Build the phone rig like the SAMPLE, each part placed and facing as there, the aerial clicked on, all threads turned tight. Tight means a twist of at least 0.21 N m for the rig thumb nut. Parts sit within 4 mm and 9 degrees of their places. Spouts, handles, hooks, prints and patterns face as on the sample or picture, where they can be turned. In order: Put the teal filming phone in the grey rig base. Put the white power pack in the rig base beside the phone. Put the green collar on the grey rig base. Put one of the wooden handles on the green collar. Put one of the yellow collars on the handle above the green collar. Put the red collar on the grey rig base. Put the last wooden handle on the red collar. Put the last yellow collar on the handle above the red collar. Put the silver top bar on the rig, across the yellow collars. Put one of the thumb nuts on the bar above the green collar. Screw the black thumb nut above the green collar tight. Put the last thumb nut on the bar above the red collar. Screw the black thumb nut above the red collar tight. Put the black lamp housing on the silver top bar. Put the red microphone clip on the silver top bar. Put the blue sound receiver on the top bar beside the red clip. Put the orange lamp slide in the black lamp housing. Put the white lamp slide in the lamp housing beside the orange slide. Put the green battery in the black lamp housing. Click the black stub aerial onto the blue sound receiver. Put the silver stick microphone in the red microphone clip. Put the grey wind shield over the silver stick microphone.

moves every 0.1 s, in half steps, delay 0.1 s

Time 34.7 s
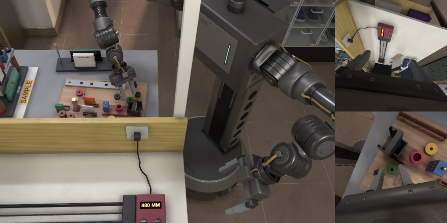C554 R463794481527591468423500436041e426701555 L545713335443582497506500400110e640674357

hold
R499520498
R499542498
R500548500
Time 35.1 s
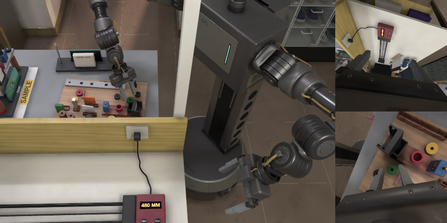C554 R463796481527591467423500437041e426702555 L545713335443582497506500400110e640674357

R500536500498500501480
R500520500
hold
hold
